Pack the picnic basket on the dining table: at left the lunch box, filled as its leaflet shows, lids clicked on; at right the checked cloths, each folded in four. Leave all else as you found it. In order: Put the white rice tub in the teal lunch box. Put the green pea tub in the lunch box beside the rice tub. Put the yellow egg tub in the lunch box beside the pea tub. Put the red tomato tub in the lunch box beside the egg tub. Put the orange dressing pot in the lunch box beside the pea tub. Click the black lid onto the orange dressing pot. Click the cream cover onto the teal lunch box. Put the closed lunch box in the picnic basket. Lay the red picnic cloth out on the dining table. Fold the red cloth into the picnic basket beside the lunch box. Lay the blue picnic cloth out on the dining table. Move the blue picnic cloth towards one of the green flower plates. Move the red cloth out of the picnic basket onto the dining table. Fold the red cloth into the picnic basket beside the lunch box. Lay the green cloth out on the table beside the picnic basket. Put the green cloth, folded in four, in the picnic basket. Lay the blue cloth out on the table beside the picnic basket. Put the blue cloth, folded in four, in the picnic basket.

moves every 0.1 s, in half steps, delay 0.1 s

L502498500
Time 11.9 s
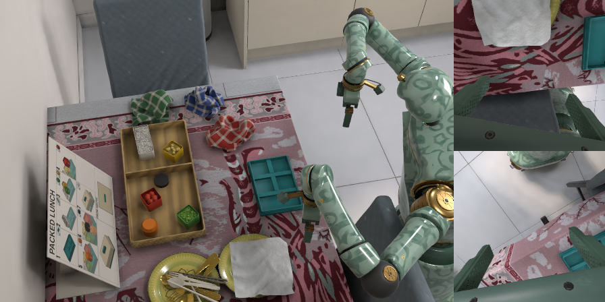C552 R598858571500600500484500401110e613818641 L558857465500600500516500599110e593824405

R502500500 B501497504
B504488513
B509476525
B514465537
B518455548
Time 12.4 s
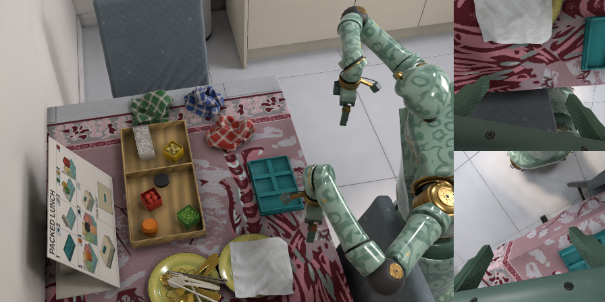C552 R592858575500600501491501400110e602818645 L560857466500600500509500600110e599824409

L500500500 B520448556
B522444561
B523442562
B524443562
R500498500 B522446559
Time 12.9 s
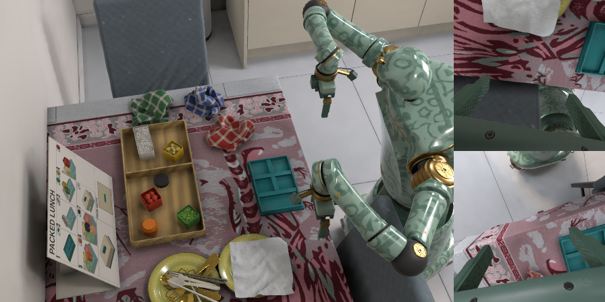C552 R573858584500600500513500401110e567818654 L565857470500600500487500599110e617824423

R500498498 B519452551
B515460542
B511471531
B506482519
B503493507
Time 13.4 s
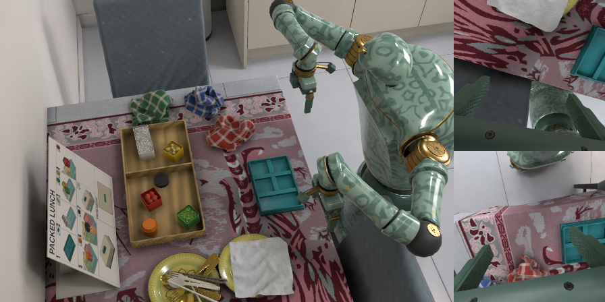C552 R560858587500600500527500404110e545818655 L568858473501600500473500596110e626824434

B502499500
B504500499
B506499499
B508498499
B511497500
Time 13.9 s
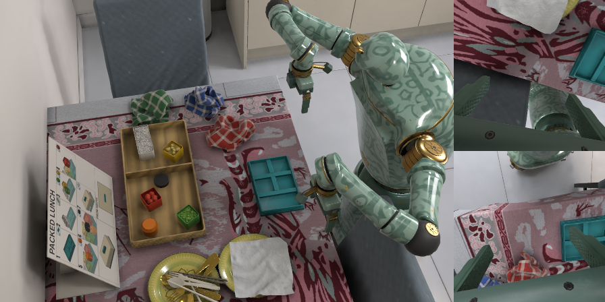C552 R557858587500600500527500404110e542818656 L566858473501600500473500596110e623824434

B513496500
B515495500
B517495500
B518495500
B520494500
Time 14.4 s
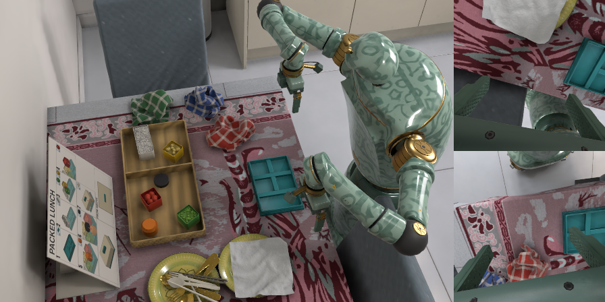C552 R549858587500600500527500404110e533818656 L557858473501600500473500596110e614824434

B521494500
B522493499
B522493499
B523493500
B523493500
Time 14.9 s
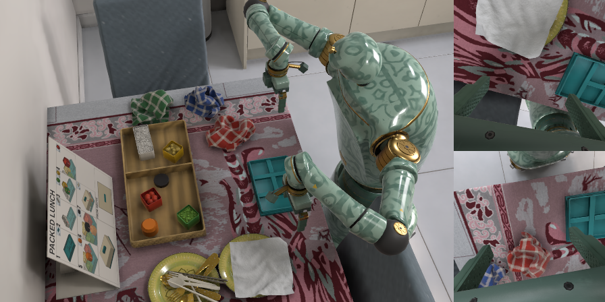C552 R536858587500600500527500404110e521818656 L545857474501600500473500596110e602824434

B523493500
B523493500
B522493500
B521494499
B520494499
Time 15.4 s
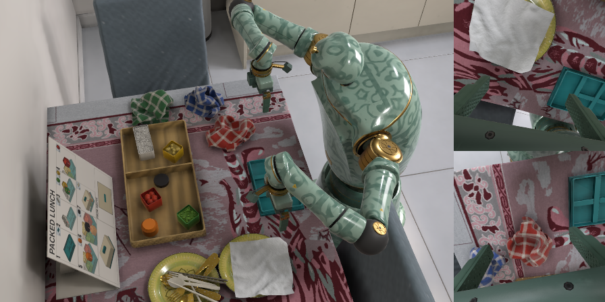C552 R524858587500600500527500404110e509818657 L532858474501600500473500596110e589824435

B518494500
B517495500
B515496500
B513496500
B511496500
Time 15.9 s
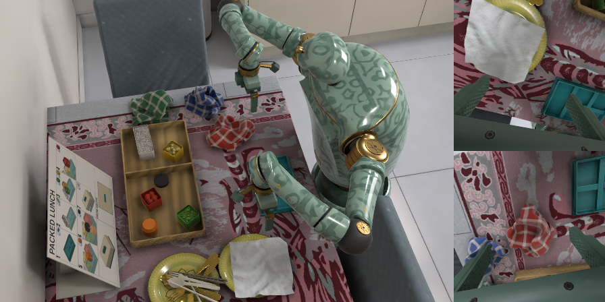C552 R514858588500600500527500404110e500818657 L522858474501600500473500596110e580824435

B509497500
B507498500
B505499500
hold
hold
